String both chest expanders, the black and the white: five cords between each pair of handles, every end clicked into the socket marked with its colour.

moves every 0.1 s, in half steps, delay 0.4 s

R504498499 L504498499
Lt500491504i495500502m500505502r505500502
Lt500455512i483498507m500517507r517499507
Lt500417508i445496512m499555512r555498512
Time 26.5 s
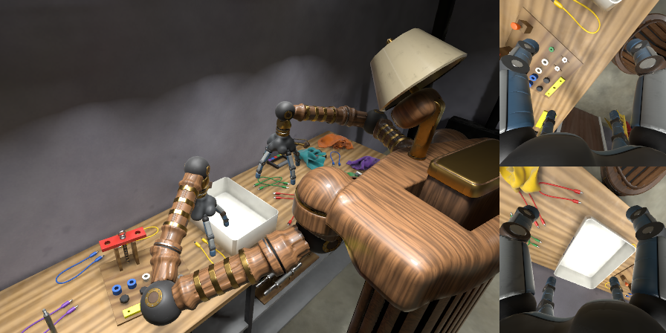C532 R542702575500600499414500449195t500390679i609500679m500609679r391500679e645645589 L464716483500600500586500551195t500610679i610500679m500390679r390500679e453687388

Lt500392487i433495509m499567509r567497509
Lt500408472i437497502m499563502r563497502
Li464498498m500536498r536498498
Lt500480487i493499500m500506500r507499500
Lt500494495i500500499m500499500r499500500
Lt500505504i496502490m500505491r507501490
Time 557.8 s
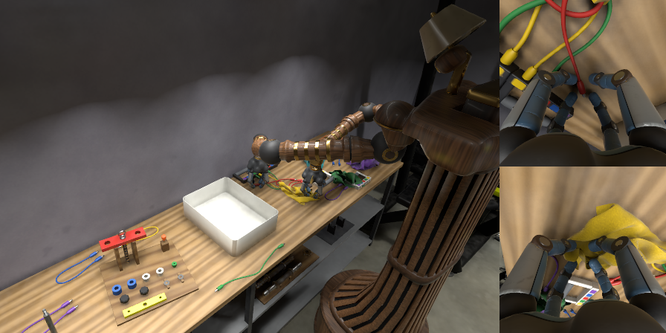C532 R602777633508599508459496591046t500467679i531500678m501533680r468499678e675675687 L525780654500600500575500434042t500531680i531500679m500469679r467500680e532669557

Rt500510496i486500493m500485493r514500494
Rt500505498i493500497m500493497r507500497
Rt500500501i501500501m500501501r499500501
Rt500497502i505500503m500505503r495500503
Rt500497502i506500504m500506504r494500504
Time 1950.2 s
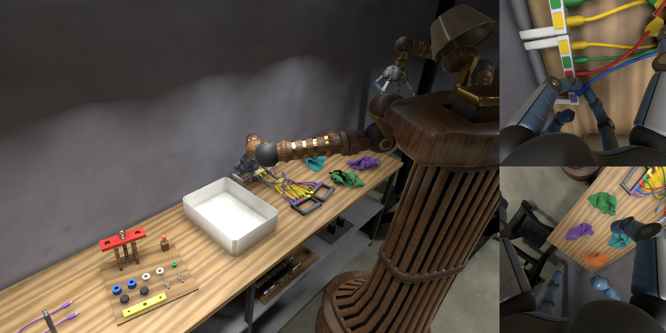C532 R697654691500600500431500572163t500352655i579501679m500535632r420500679e799606675 L517775663503598522598501481163t500649655i514500677m500466632r485500678e527669550

L512496486496536503500e500498512
L512498486494536501500e500496516
L510498488494534501500e501498518
L509510491496526501500e503506518
L509524493498518500500e504514516
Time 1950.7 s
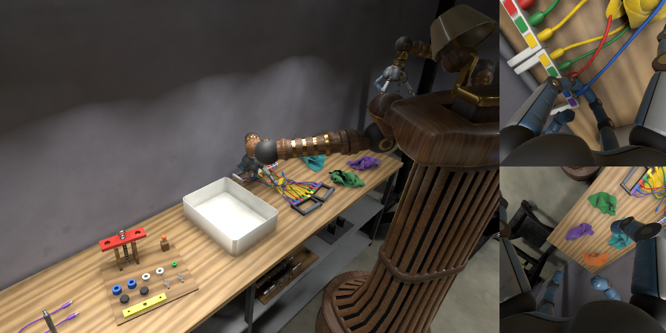C532 R697654692500600500431500572163t500352655i579501679m500535632r420500679e799606675 L519774659509598516585501448163t500649655i514500677m500466632r485501678e526666551

L506526497
L502522498
L502510498
hold
hold
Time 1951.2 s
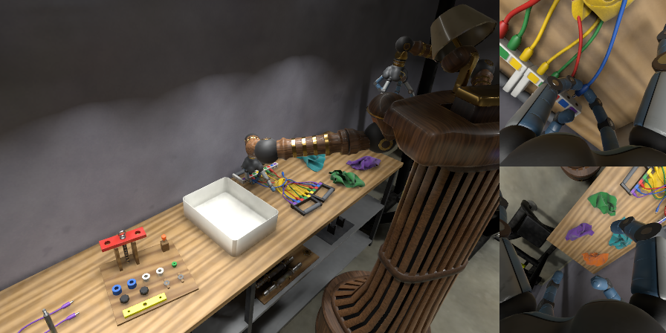C532 R697654692500600500431500572163t500352655i579501679m500535632r420500679e799606675 L521778657511599510569499428163t500649655i514500677m500466632r485501678e527667554

hold
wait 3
L495500505502506500500
L488502512504510499500
L488502512502506498500
L491502509
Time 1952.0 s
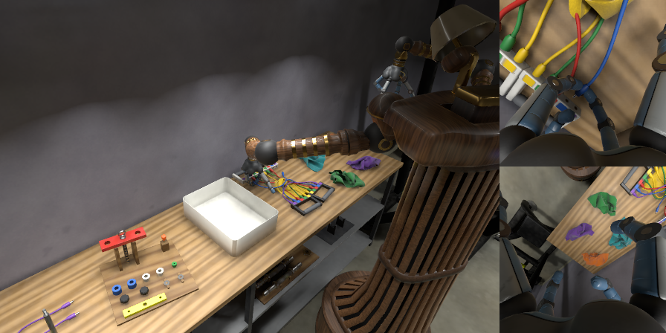C532 R697654692500600500431500572163t500352655i579501679m500535632r420500679e798606675 L521781657511599510570499428163t500649655i514500677m500466632r485501678e527669554

hold
L502498502
hold
hold
hold
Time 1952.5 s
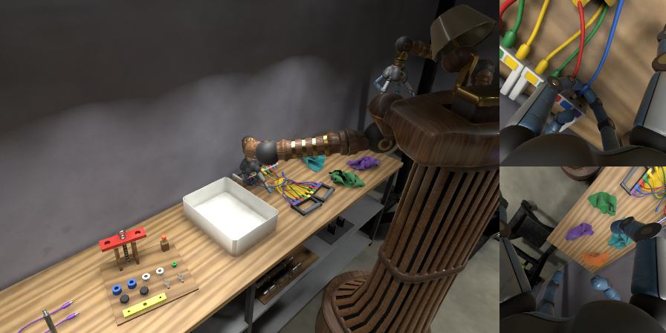C532 R697654692500600500431500572163t500352655i579501679m500535632r420500679e798606675 L518782659513599511566499425163t500649655i514500677m500466632r485501677e528671557

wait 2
L500498502
L499498504
L498498502
L498498502
L498498502
L498498502
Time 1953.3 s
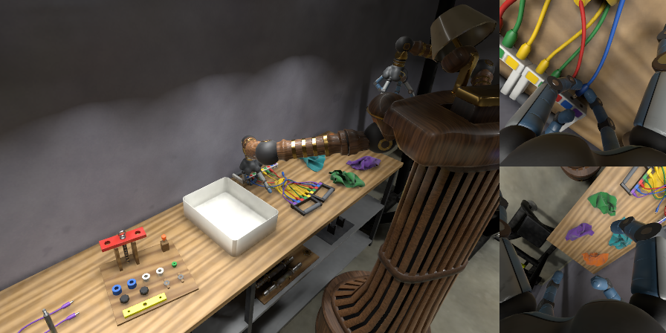C532 R697654691500600500431500572163t500352655i579501679m500535632r420500679e798606675 L518782660513599511566500425163t500649655i514500677m500466632r485501677e528671558

hold
L500498502
hold
hold
hold
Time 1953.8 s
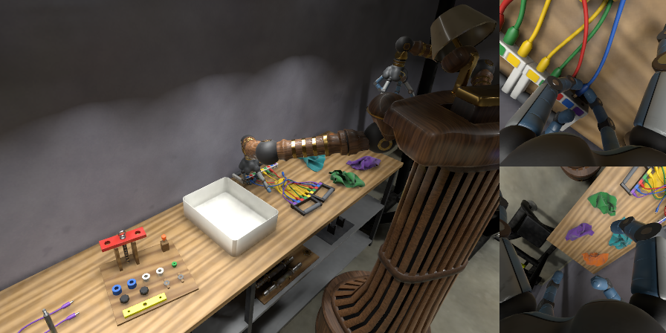C532 R697654691500600500431500572163t500352655i579501679m500535632r420500679e798606675 L517782661513599511566499425163t500649655i514501677m500466632r485501677e528671559

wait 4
L500498500
L498498500
L498498502
L499498504
L499498504500502502500
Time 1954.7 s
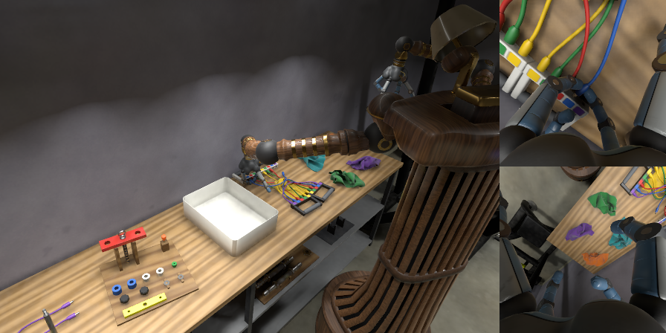C532 R697654691500600500431500572163t500352655i579501679m500535632r420500679e798606675 L517782661513599511566500425163t500649655i514501677m500466632r485501677e528671559

L500498502
hold
hold
hold
hold
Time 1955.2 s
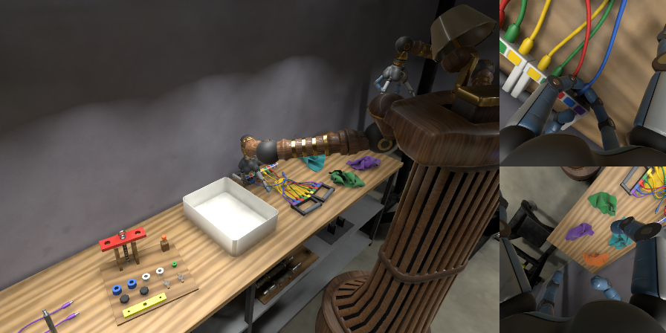C532 R697654691500600500431500572163t500352655i579501679m500535632r420500679e798606675 L516782662513599511566500425163t500649655i514503677m500466632r485503677e528671560

hold
L500498502500498500500
L499498504
L497498505
L497498507
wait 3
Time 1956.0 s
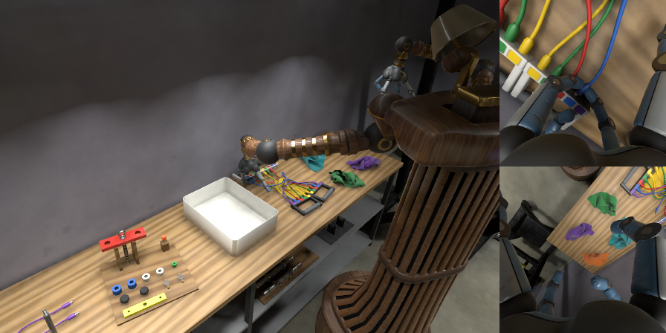C532 R697654691500600500431500572163t500352655i579501679m500535632r420500679e798606675 L516782662513599511566499425163t500649655i514504677m500466632r485504677e528671560

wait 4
L499498504502498502500
L497498507e500496514
L497498507500498500500
hold
hold
hold
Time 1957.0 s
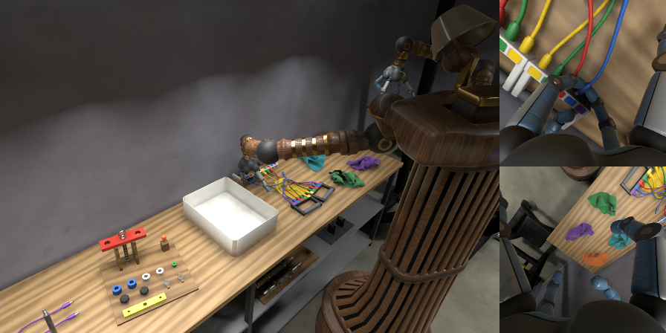C532 R697654691500600500431500572163t500352655i579501679m500535632r420500679e798606676 L516782662513599511567500425163t500649655i514506677m500466632r485505677e528672560

hold
hold
hold
hold
hold
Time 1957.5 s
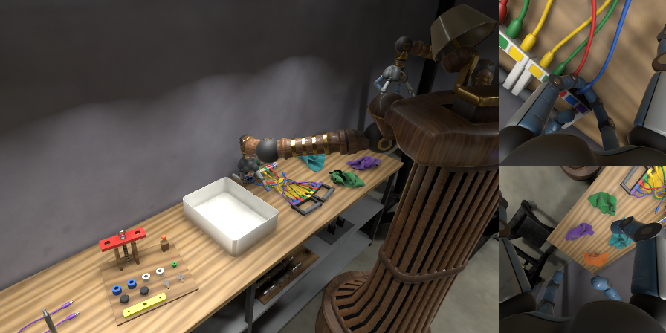C532 R697654692500600500431500572163t500352655i579501679m500535632r420500679e798606676 L515782663513599511567499426163t500649655i513507676m500466632r485502677e528671562

hold
hold
L499498504
L497498508500498502500
hold
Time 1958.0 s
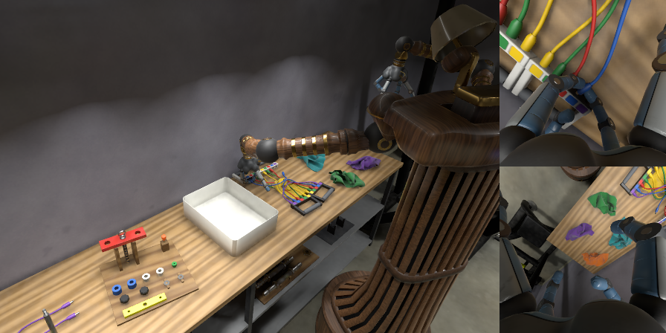C532 R697654691500600500431500572163t500352655i579501679m500535632r420500679e798606675 L515782663513599511567499426163t500649655i513506676m500466632r485502677e528671562

hold
hold
hold
hold
hold
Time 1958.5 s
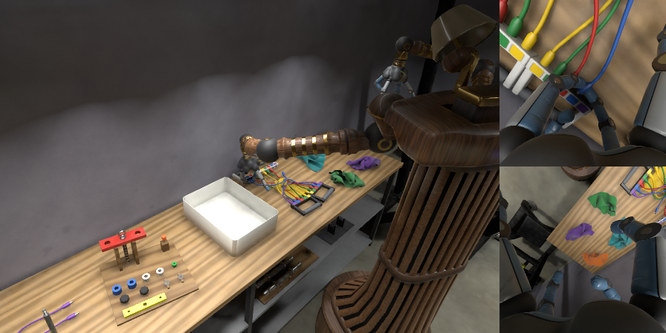C532 R697654691500600500431500572163t500352655i579501679m500535632r420500679e798606676 L515782663513599511568499426163t500649655i513508676m500466632r485504677e528671562

hold
L502498502
L504498499
L506498497
L506498497
L506498497
L504498499
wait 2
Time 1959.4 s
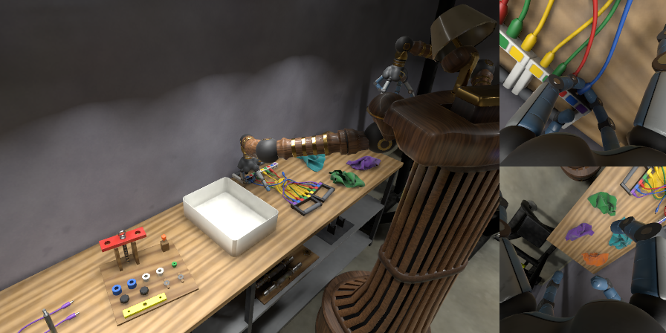C532 R697654692500600500431500572163t500352655i579501679m500535632r420500679e798606676 L516782663512599511568500427163t500649655i513505676m500466632r485501678e528671561

Li508500500r496500500
Lr492500500
hold
Li508499500r495500500
Li508498500r501500501
Li509498501r506500500
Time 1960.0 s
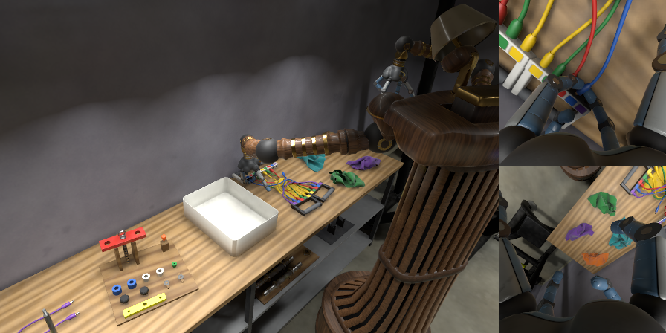C532 R697654692500600500431500572163t500352655i579501679m500535632r420500679e798606675 L516782663512599511568500427163t500649655i515505674m500466632r482500677e528671561

Li509498503r508500500
Li507499505r508500499
Li501499503r502500500
Li494500501r498500500
L504500499500500500500i492501500
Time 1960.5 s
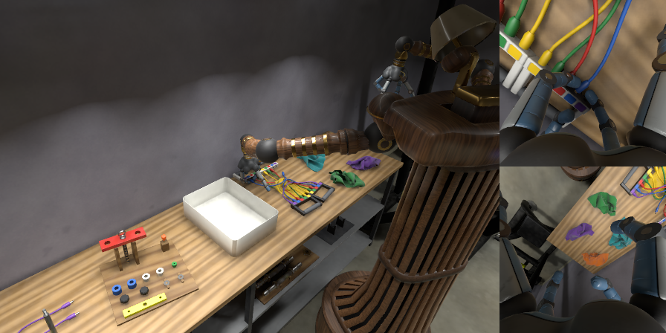C532 R697654691500600500431500572163t500352655i579501679m500535632r420500679e799606675 L516781663512599511568500427163t500649655i522503673m500466632r481500678e528671561

Li492502500r497500500
Li493502499
L501498496i496502498
L507498491i501502498
L514498484i508501500
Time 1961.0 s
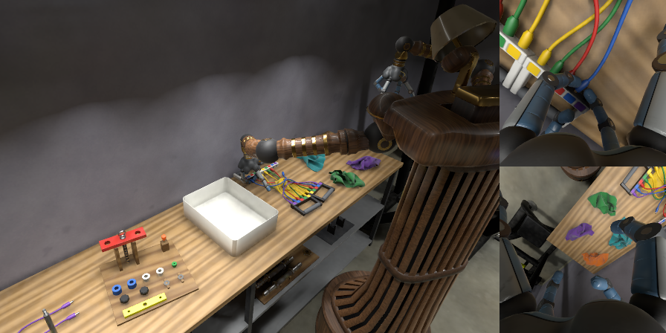C532 R697654692500600500431500572163t500352655i579501679m500535632r420500679e799606675 L516782663513599511568500426163t500649655i519504676m500466632r484500677e528671561

L517498481498498502500i508500500
L517496481495498507500i507498501
L514496488490496512500i501498500
L511496492488494512500i497498502r500500501
L506496497491496509500i493497500
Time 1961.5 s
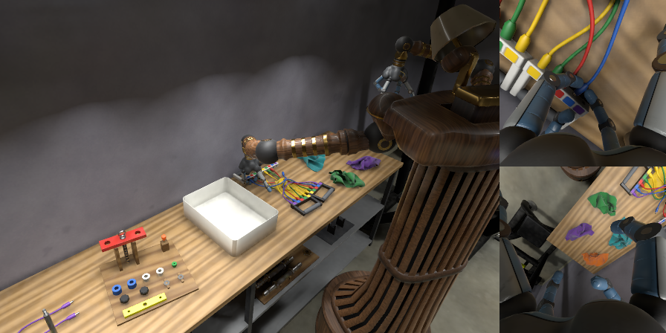C532 R697654691500600500431500572163t500352655i579501679m500535632r420500679e798606675 L518782660512599511568500427163t500649655i521506675m500466632r483500677e528670558

Li492497500r500500501
Li495497501
hold
Li501499503
hold
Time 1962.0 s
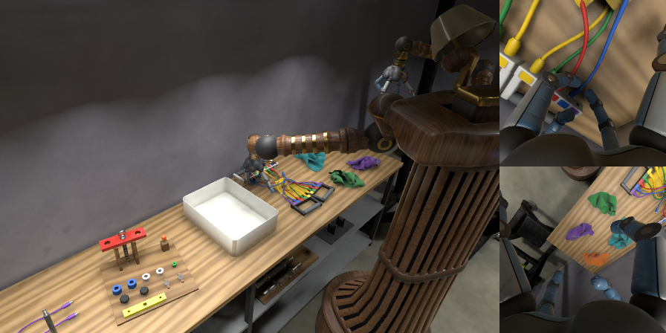C532 R697654692500600500431500572163t500352655i579501679m500535632r420500679e798606675 L520781659503600504570500429163t500649655i518502676m500466632r482500678e527666561

Li501499502
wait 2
L508498497500502500500i500500499
L512498498
L510498499e501500508
Le501498508
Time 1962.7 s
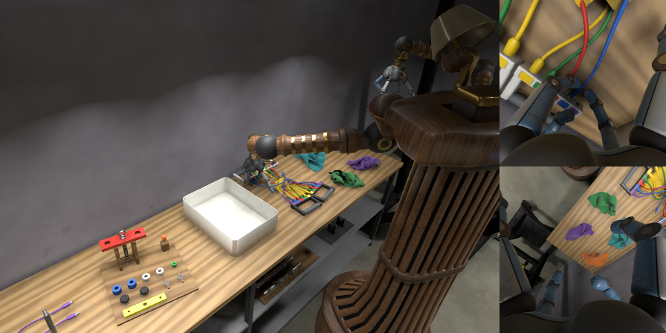C532 R697654692500600500431500572163t500352655i579501679m500535632r420500679e799606675 L520781659503600504570500429163t500649655i518500680m500466632r482500678e527667561

hold
hold
Li492500499r508500499
hold
Li491500498r508500499
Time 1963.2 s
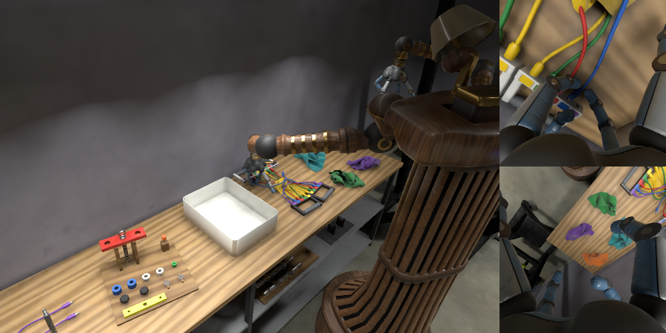C532 R697654691500600500431500572163t500352655i579501679m500535632r420500679e799606675 L521782658503600503570500428163t500649655i517500678m500466632r482500678e527666561

Li493500497r508500497
hold
Li488501494
Li486501493
Li486501492
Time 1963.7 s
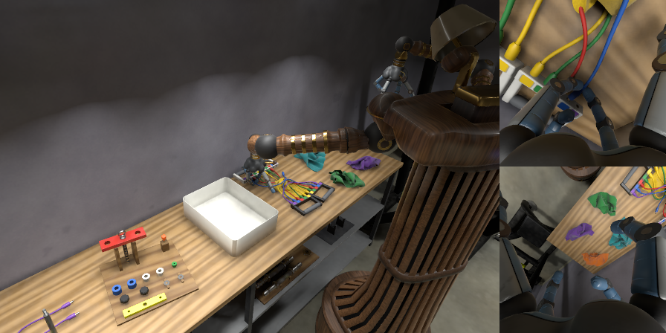C532 R697654691500600500431500572163t500352655i579501679m500535632r420500679e799606675 L521782658503600503570500428163t500649655i512500679m500466632r488500679e527666561

Li484501490r511499494
Li483501490r514499493
Lr515498492
Lr515498491
Lr517498490
L498500502r517497490
L495500507i483502490
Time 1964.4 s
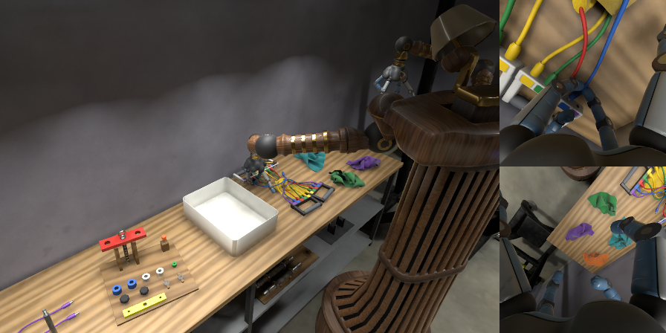C532 R697654692500600500431500572163t500352655i579501679m500535632r420500679e799606675 L521781658503600504570500428163t500649655i510500679m500466632r489500679e527666561

L495498509502500498500
L495500507
L497500505r517494490
Li483498490r517491490
Li483495490r517488489
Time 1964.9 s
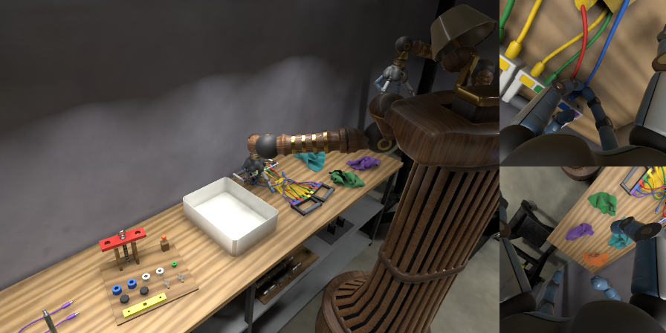C532 R697654691500600500431500572163t500352655i579501679m500535632r420500679e798606675 L520782659504600503570500428163t500649655i510501679m500466632r489501679e527666562

Li483493490
Li484495490r517492490
Li483498490r517495490
hold
hold
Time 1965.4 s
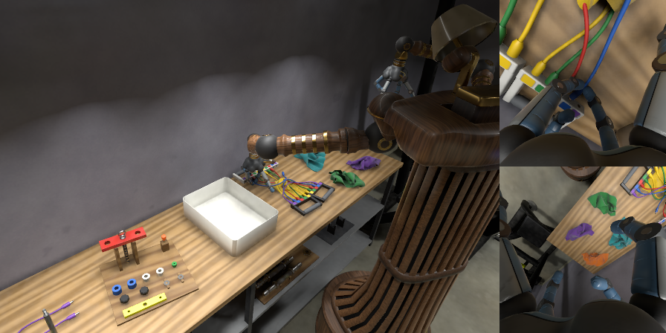C532 R697654691500600500431500572163t500352655i579501679m500535632r420500679e798606676 L520782660505600504570499428163t500649655i510501679m500466632r489502679e528667563

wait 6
L493500507
L489498510
L488498514i483495490
L488500516i484493490r516491490
L486500514r516488490
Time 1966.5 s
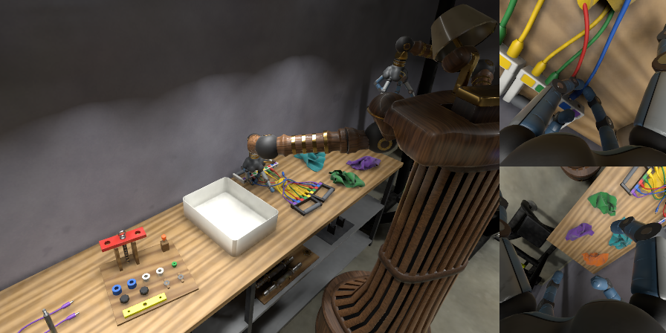C532 R697654691500600500431500572163t500352655i579501679m500535632r420500679e798606676 L520782660505600504570499428163t500649655i511502679m500466632r489502679e528667563

L484500515i483492490r517489490
hold
hold
hold
hold
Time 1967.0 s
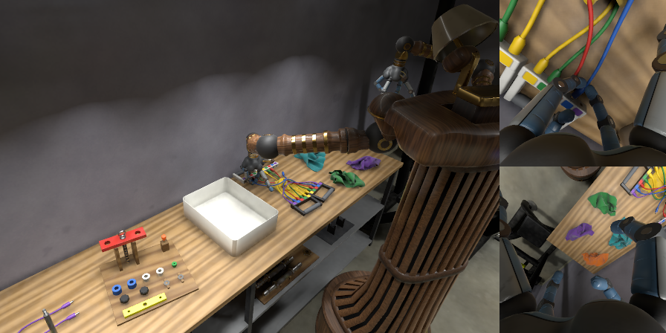C532 R698654691500600500431500572163t500352655i579501679m500535632r420500679e798606676 L519782661505600503570498428163t500649655i511507679m500466632r489508678e528668565

L487500510
L486500512
L486500514
L486500516
L484500515
L483500511
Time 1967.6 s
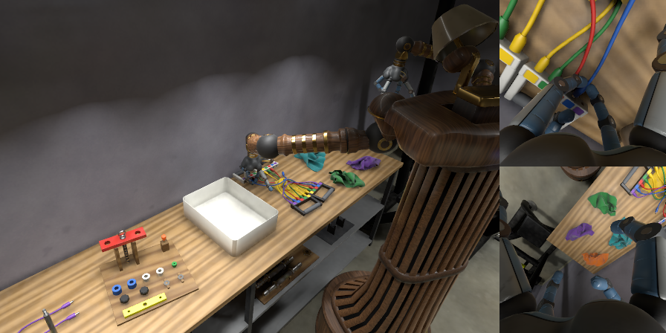C532 R698654691500600500431500572163t500352655i579501679m500535632r420500679e798606676 L518782662506600503570498428163t500649655i511510679m500466632r489511678e528668566

L487500510
hold
hold
hold
L487500510
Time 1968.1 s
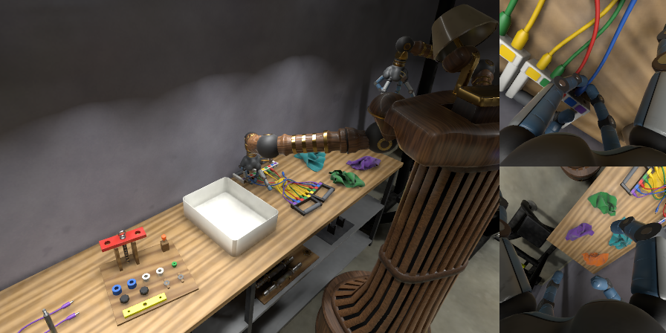C532 R698654691500600500431500572163t500352655i579501679m500535632r420500679e798606676 L517782663506600503570498428163t500649655i512512679m500466632r489511678e529669567

L485500510e502496512
L486500512
L486500514
L486500514
L484500513
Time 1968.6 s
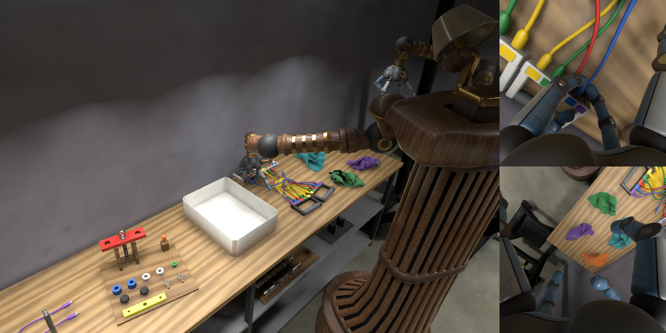C532 R698654691500600500431500572163t500352655i579501679m500535632r420500679e798606676 L517782663506600503570498428163t500649655i512512679m500466632r489511678e529668567

hold
hold
hold
L496500503
L505498495
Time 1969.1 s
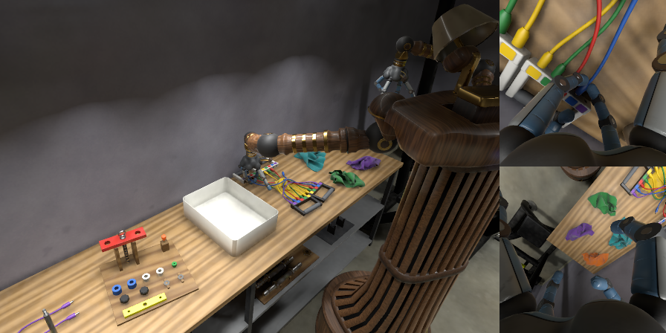C532 R698654691500600500431500572163t500352655i579501679m500535632r420500679e798606676 L516782664506600503570498428163t500649655i512515679m500466632r489513678e529668568

L510498488503498504500
L512500488
L509500491
hold
L502498500
hold
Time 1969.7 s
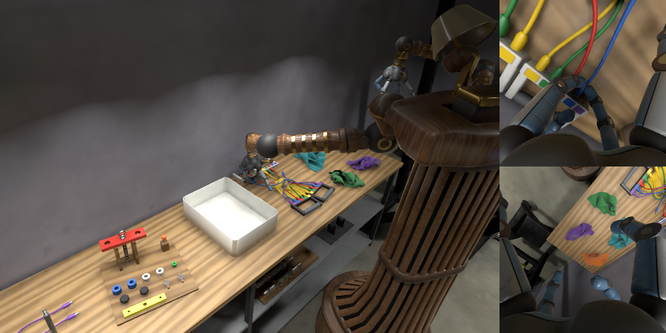C532 R697654692500600500431500572163t500352655i579501679m500535632r420500679e798606676 L518781662505600503570499429163t500649655i512506680m500466632r489504679e528667565

hold
Li505499500r494500500
Li508498501r492500501
Li508497501r492500501
Li508496501r493500501
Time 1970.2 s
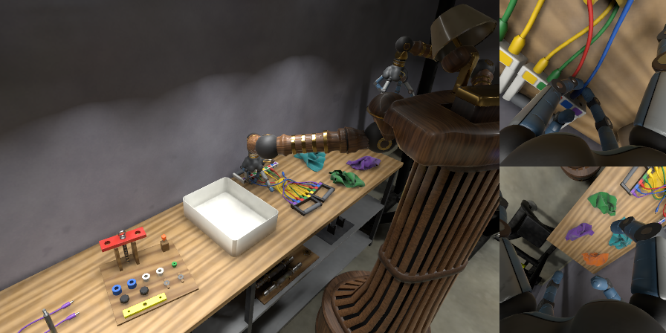C532 R697654692500600500431500572163t500352655i579501679m500535632r420500679e798606676 L519782661504600504570500429163t500649655i512501680m500466632r489499679e528667564

Li506495500
Li504494500r498500501
Li500494501r501500501
Li495494500r505500500
Li492495499r508500499
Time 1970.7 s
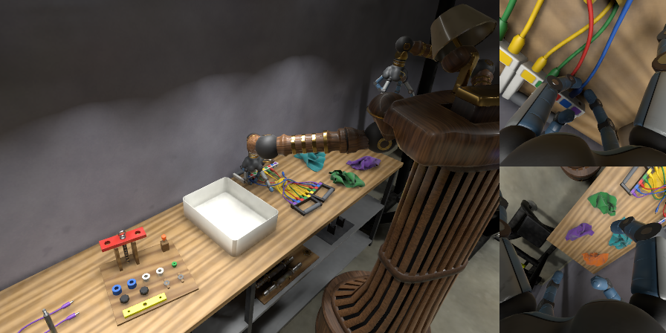C532 R697654691500600500431500572163t500352655i579501679m500535632r420500679e798606675 L519781661504600504570500429163t500649655i517501679m500466632r481499679e528667563

Li492496499r508500499
Li492498499r503500499
Li494499499r498500500
Li496500498r493500500
L500500498i500501498r492500501
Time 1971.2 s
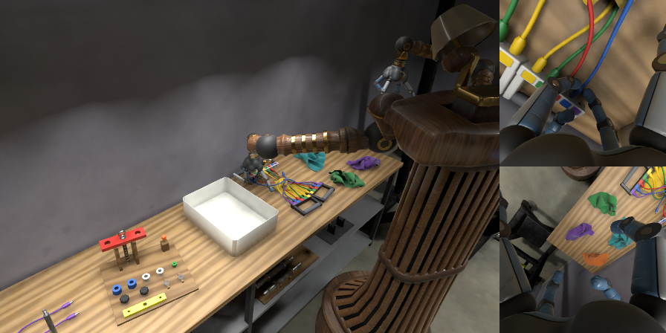C532 R697654691500600500431500572163t500352655i579501679m500535632r420500679e798606675 L519781661504600504570500429163t500649655i514499679m500466632r486499679e528667563

L503500495i508501501r492499500
L507498493i508501501r495499500
L509498491i508501501r498499501
L509498491i508500501r505500501
Li502499501r508501499
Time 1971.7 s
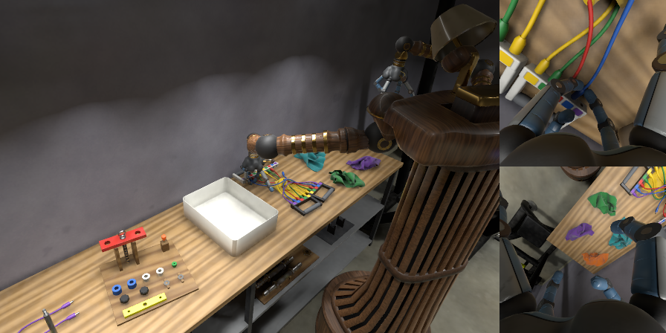C532 R697654692500600500431500572163t500352655i579501679m500535632r420500679e798606676 L519782661504600504570500429163t500649655i511500678m500466632r482499679e528667563

L506498497i498499501r508503499
Li495500500r507503499
Lr500501500
Lr497500500
Lr495500500
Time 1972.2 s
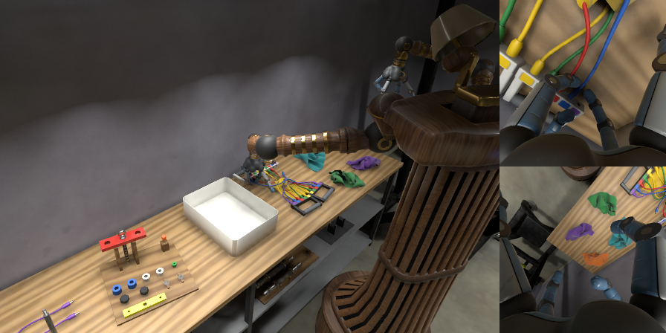C532 R697654691500600500431500572163t500352655i579501679m500535632r420500679e799606675 L520781659504600504570500429163t500649655i519500679m500466632r485499678e527667562

hold
hold
L506498499500496500500
L508498499498494502500e500494514
hold
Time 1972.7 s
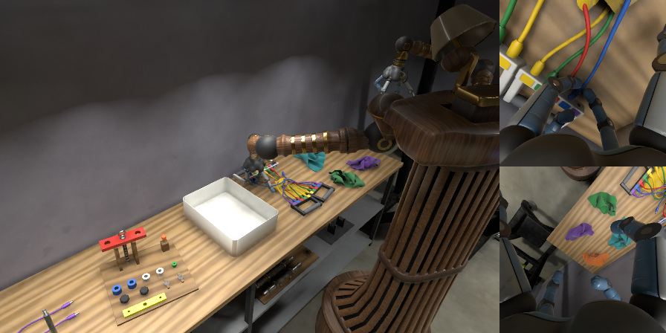C532 R697654692500600500431500572163t500352655i579501679m500535632r420500679e799606675 L521782659504600504570500429163t500649655i515500679m500466632r484500678e527667562

hold
hold
Li490500497r508500499
hold
Lr509500498
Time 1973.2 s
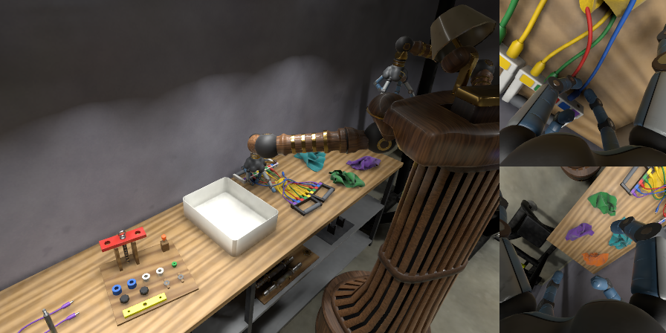C532 R697654692500600500431500572163t500352655i579501679m500535632r420500679e798606675 L521782659503600503572500431163t500649655i515500679m500466632r483500678e527666563

Lr508500497
Lr511500495
Lr508500496
hold
Lr510500494
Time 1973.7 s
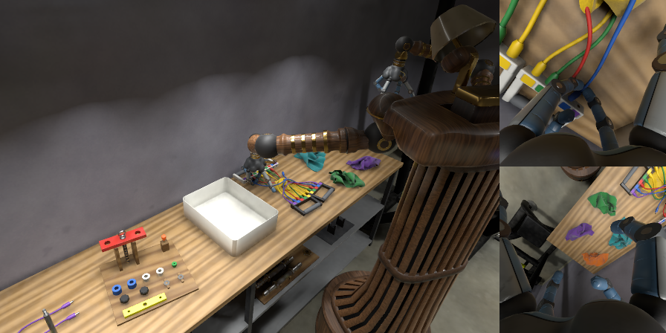C532 R697654691500600500431500572163t500352655i579501679m500535632r420500679e798606675 L521782659503600503572500431163t500649655i511500679m500466632r488500679e527666563

Lr511500494
Lr508500496
Lr507500496
Lr509500495
Lr511500494
L502498500r508500496
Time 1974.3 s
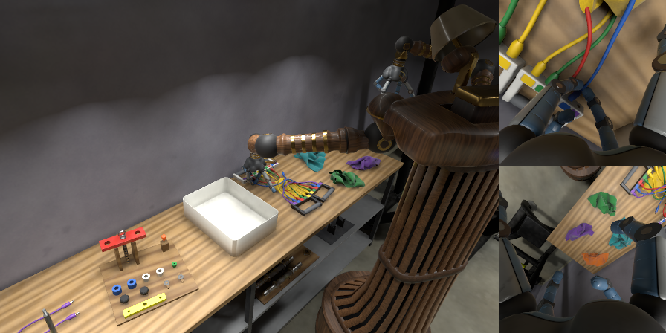C532 R697654691500600500431500572163t500352655i579501679m500535632r420500679e798606675 L521782659503600503572500431163t500649655i511500679m500466632r488500679e527666563

L500498502r507500496
L499500504r510499494
L495500505502502500500r516499490
L492498503502504498500r517498490
L492498501r517496490
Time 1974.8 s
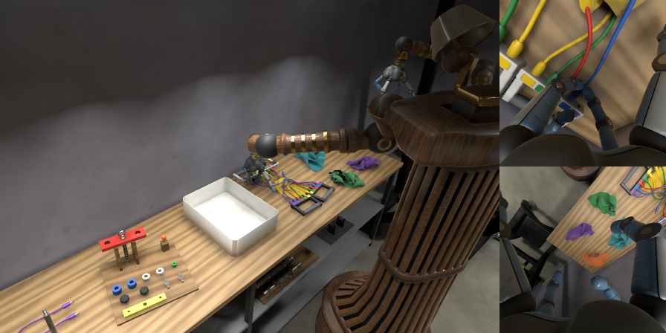C532 R697654691500600500431500572163t500352655i579501679m500535632r420500679e798606675 L521782659503600503572500431163t500649655i511501679m500466632r488501679e527666563

L492500503502502500500
L494498503i492497496r513496492
Li486494492r516493490
L498498502500500502500i483490490r516491489
Lr516489489
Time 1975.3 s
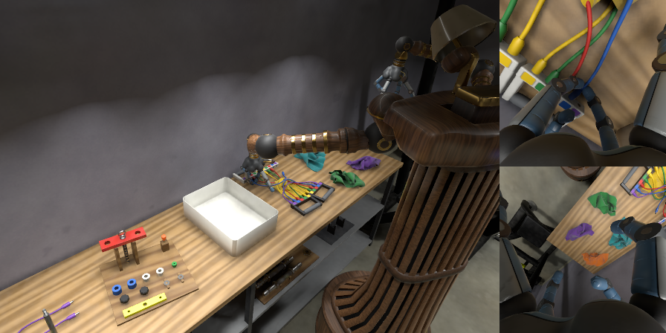C532 R697654691500600500431500572163t500352655i579501679m500535632r420500679e798606675 L520782660505600504571499429163t500649655i512503680m500466632r490502678e528667563

Lr516488489
Li484493490r516491489
L494498503i483497490r516496490
hold
hold
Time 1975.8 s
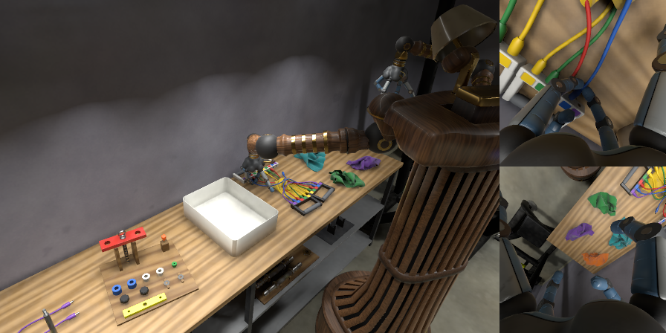C532 R697654691500600500431500572163t500352655i579501679m500535632r420500679e798606675 L520782660505600504570499429163t500649655i512502679m500466632r490501678e528667563

hold
Li484495490
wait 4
L493498505
L491498507i483496490
L492498511
L490498514i484494490r516492490
